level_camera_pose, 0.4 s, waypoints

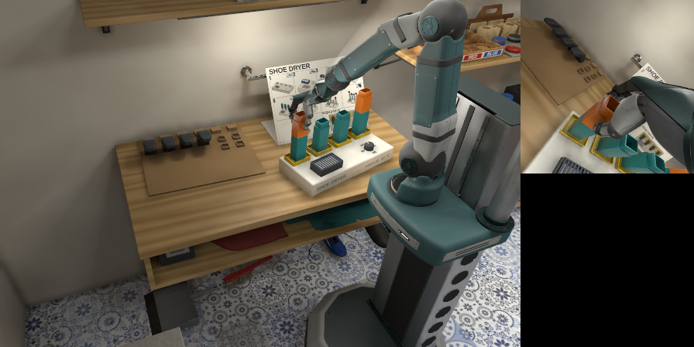R 145 740 1214, -6 100 -2, -56 -2 83, 39, tips 14 20 124, 24 74 125, 6 74 125. Base. Camera 1751, 1 62 78, 100 -1 0
R536685554494600498444498583039t500500500i500500500m500500500 B500500500

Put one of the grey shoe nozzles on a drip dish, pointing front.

R536684554494600498444498583045t501497500i500502500m500502500
